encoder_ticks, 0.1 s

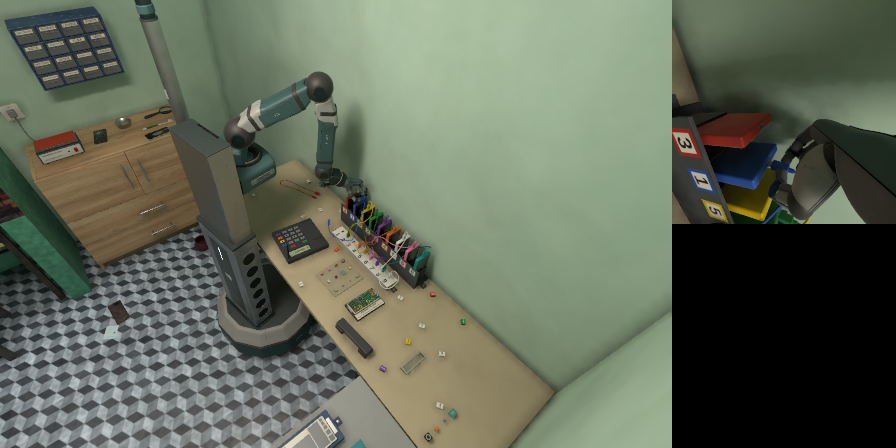R joints 43 54 130 -59 -52, 399 -340 179, -1 -64 -76, 100 -7 5, 0, tips 18 36 107, 18 58 108, 6 45 63. Torso joints 806. Base. Camera -541 -1028 1249, 51 46 -73, 68 -73 1
2537,2663,3528,1381,1454,0,18,36,107,18,58,108,6,45,63,806,0,0,2048

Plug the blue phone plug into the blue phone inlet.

2536,2664,3528,1380,1455,0,19,49,99,21,47,101,6,45,62,806,0,0,2048
